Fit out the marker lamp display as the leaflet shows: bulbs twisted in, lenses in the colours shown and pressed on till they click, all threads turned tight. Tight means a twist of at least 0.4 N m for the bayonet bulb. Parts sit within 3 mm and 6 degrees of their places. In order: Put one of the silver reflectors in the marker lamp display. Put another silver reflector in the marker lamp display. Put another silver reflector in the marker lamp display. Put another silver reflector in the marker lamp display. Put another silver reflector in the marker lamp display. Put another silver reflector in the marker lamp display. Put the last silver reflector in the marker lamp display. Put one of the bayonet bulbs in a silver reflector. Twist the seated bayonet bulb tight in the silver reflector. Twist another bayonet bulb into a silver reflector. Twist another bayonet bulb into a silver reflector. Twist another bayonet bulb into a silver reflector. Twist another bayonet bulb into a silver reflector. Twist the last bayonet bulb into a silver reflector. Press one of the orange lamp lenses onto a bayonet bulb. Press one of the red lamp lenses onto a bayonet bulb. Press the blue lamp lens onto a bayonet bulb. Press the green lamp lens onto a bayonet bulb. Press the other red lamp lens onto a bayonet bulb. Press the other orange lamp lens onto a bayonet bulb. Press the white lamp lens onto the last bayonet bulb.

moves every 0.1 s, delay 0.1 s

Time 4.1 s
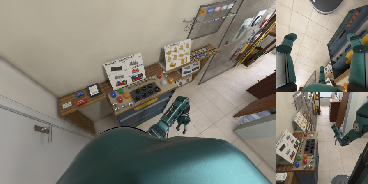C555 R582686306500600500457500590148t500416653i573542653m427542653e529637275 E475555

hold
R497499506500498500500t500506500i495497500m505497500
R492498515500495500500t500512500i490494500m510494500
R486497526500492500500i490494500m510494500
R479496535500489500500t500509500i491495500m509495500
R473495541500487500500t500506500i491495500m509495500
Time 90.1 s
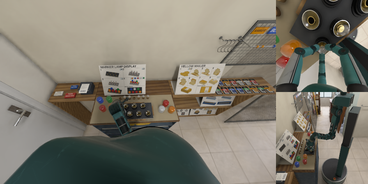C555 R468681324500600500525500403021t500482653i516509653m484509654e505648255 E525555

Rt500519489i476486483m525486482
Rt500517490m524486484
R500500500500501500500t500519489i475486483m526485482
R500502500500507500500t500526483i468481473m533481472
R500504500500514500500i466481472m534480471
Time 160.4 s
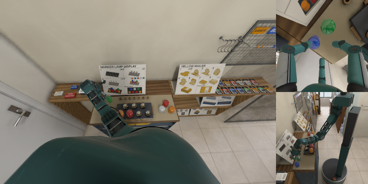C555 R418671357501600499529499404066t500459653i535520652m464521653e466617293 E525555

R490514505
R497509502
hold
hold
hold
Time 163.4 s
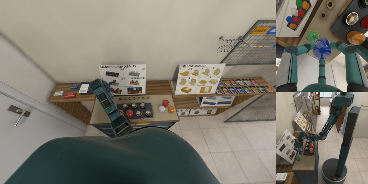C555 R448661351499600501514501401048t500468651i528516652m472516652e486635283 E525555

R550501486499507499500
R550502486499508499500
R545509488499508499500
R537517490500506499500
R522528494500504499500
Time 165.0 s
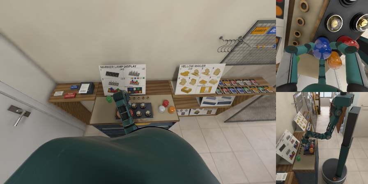C555 R477678343500600500499500400048t500468651i528516652m472516652e501644268 E525555

R501507500
R500509500
R500511500
R500511500
R501513499
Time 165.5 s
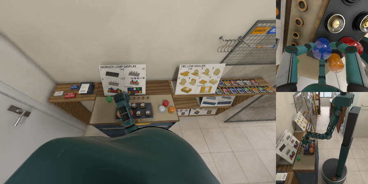C555 R477682343499600501498501400048t500468651i528516652m472516652e501645268 E525555

R501516500
R500516500
R500514500t500524490i470483485m531482484
R500507500498500499500t500508498i489494497m511493497
R500500500t500499500i500500501m500500501
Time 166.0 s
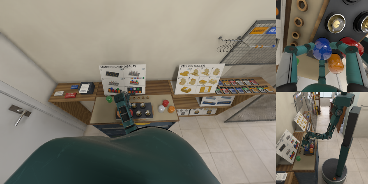C555 R477682344499600501498501400049t500468651i528516651m471516651e501645268 E525555

R500499500t500499500i501500500m499500500
Rt500498500i501500500m499501500
Rt500498500i501500500m499501500
R501500500t500496500i502501500m497502500
hold
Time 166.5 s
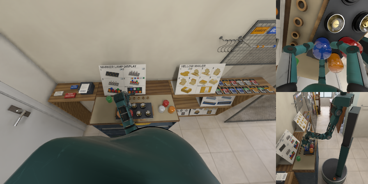C555 R477682343500600500498500400055t500464651i531518652m469518652e501645268 E525555

R500498501t500498500m498501500
R500490500i502501500m498501500
R499481500t500498501i503502501m498501501
R493473503500499500500t500497501m498501500
R485470507500497500500
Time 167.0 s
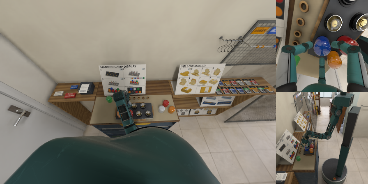C555 R476674343500600500499500400063t500460652i535520652m465520653e500644270 E525555

R472479514500494500500
R460491520500492500500
R454498522500491500500
R454500522500492500500
R454501522500492500500
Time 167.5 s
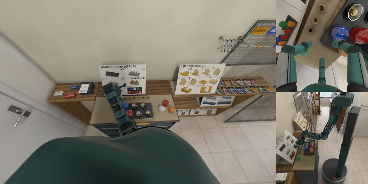C555 R456669353500600500512500401065t500459652i535520653m465520652e489636283 E525555

R455503522500493501500
R461509519501494501500
R468514516501496501500
R479516510501497501500
R490513505
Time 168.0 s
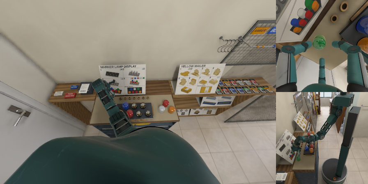C555 R437674362500600500522500402065t500459652i535520653m465520652e478626291 E525555

R497508502
hold
hold
R500512499
R500523498
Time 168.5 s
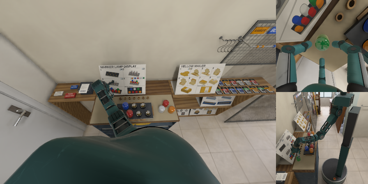C555 R435678362500600500522501403065t500459652i535520653m465520652e478626292 E525555

R500526498
R500521499t500502500i497498500m502499500
R500513500t500508500i492496500m507496500
R500505500t500512500i489494500m510494500
Rt500511500i491495500m510494500
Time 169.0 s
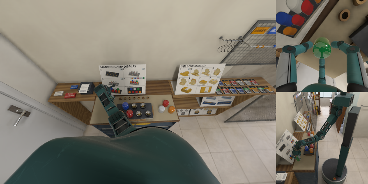C555 R436687362500600500522500403053t500465653i530517653m470517652e478627291 E525555

Rt500507498i489494496m509495497
Rt500519492i473485486m524486488
Rt500531484i461477474m537479476
R500498500t500532484i461477474m537479476
R502489499
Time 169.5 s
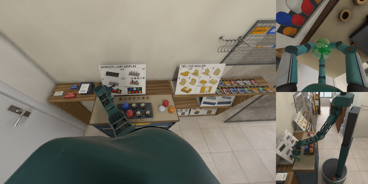C555 R436687362500600500522500403048t500467652i528516652m473516651e478627291 E525555

R505479499m535480478
R512468498500501500500
R521461495500503500500
R531462493499505500500
R539466491499506499500
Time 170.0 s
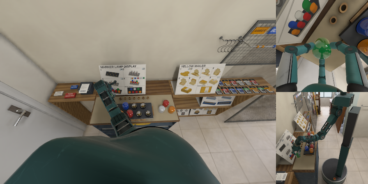C555 R444670360499600501518501402048t500467652i528516652m473516651e482630289 E525555

R545472490499507499500
R548478489499508500500
R550485489499509500500
R553490488499510499500
R554495488499511499500
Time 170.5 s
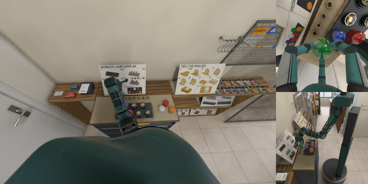C555 R470659354499600501503501400048t500467652i528516652m473516651e493636285 E525555

R554498488499512499500
R554500488500513499500
R553500488500513499500
R553501488499513499500
R552503489499513499500
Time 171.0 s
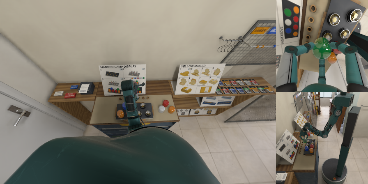C555 R498659348499600501480500402048t500467652i528516652m473516651e505641279 E525555

R549512489500513500500
R543522490500512500500
R526533494500507499500
R509539498500503499500
R500533500
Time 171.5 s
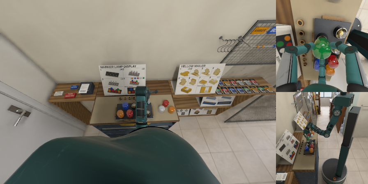C555 R516672344499600500464500407048t500467652i528516652m473516651e510645269 E525555

R499522500
R499510500
R500503500
hold
Ri462477474m536480478
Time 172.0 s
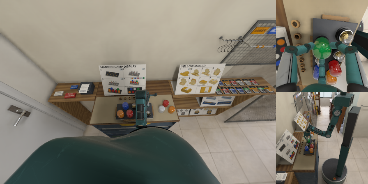C555 R516678344500600500464500407048t500467652i528516652m473516651e510645267 E525555

Ri462477474m536480478
R499502500500499500500i462476474m536480478
R499504500500498500500i462477475m536480478
R499507500i462476475m536480478
R500509500i462476475m536480478
R500510500i462476475m536480478
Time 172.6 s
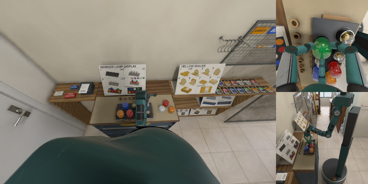C555 R516680344500600500465500406048t500467652i528516652m473516651e511646266 E525555

R500511500i462476475m536480478
R500513499t500530485i462476475m536480478
R500516499i463476475m536480478
R500516500
R500514500t500523491i470483485m528484486
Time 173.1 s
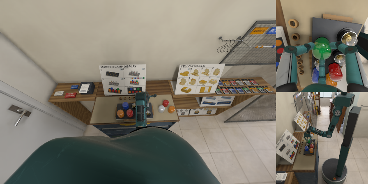C555 R516682346500600502465502406048t500467651i528516651m473516651e511646266 E525555

R500507500t500508498i489493497m510494497
R500500500t500499500i500500501m500500501
R500499500t500499500i501500501m499500500
Rt500499500i501500500m499501500
Rt500498500i501500500m499501500
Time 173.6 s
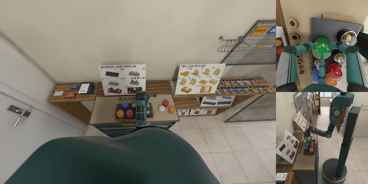C555 R516682344500600500465500406053t500465651i531518652m471517651e511646265 E525555

Rt500497500i502501500m498501500
R500498500t500497500m498501500
R500490501
R502480501500501500500t500498500i503502500m497502500
R511473502500505500500t500498501m496502501
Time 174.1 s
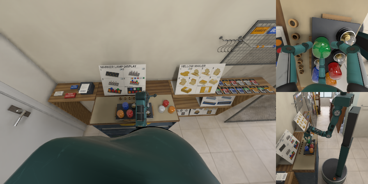C555 R516679344500600500465500406058t500461651i532519652m469518651e511645267 E525555

R522474502499511500500i503502500
R532482504499515500500
R539492506500518500500
R542498506500519500500t500499500m499501500
R542499506500519500500
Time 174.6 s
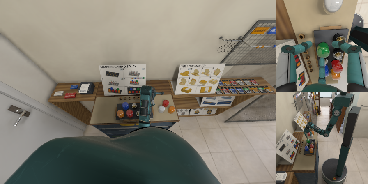C555 R531670346499600500443500418064t500459652i535520652m465520652e515643275 E525555

R544500506500519499500
R544500506500518499500
R545501506500518499500
R546502506500519499500
R543507506500517499500
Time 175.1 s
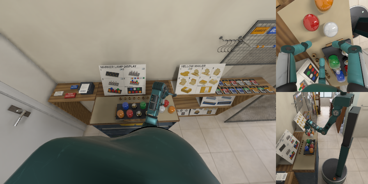C555 R555670350500600500418500442066t500459652i536520652m464521652e524638283 E525555

R538512505500515500500
R525514503500511500500
R513513501500506499500
R504508500
R501502500501501499500
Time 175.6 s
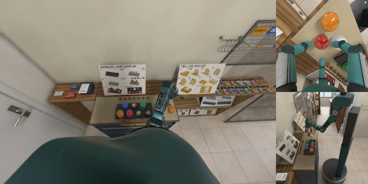C555 R569676352500600500408499460066t500459652i536521652m464521652e528636286 E525555

hold
hold
R499512500500498500500
R499523500500497500500
R499526500
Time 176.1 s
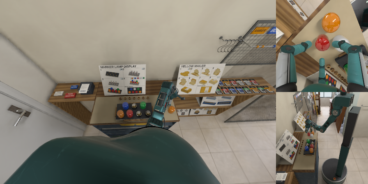C555 R569679352500600500409500459066t500459652i536521652m464521652e528636285 E525555

R500521500t500502500i498499500m502499500
R500512500500500500500t500508500i493496500m507496500
R500505500t500511500i490494500m510494500
Rt500511500i490494500m510494500
Rt500503499i496498499m504497499
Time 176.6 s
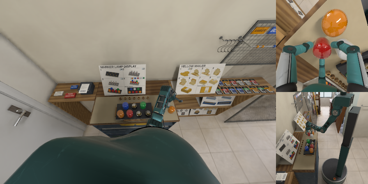C555 R569687352500600500409500458052t500466652i530517652m470517653e528637284 E525555

Rt500514495i481489492m519489492
Rt500526488i467481481m533481481
R500498500t500532484i462478475m538478475
R500489500
R499478500
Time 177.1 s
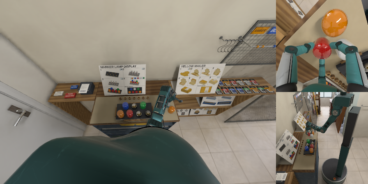C555 R569686352500600500409500458048t500468652i529517652m472516652e527637284 E525555

R496465499500501500500m536479477
R490456496
R479456491
R467461486499498500500
R458469483499495500500
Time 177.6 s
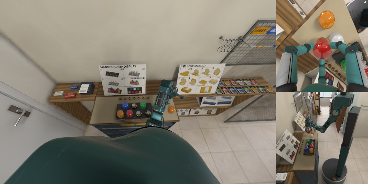C555 R562666349500600501409501459048t500468651i529517652m472516651e525637285 E525555

R454476481499494500500
R451486479499493501500
R449492478499493501500
R449497478499494501500
R449500479499495501500
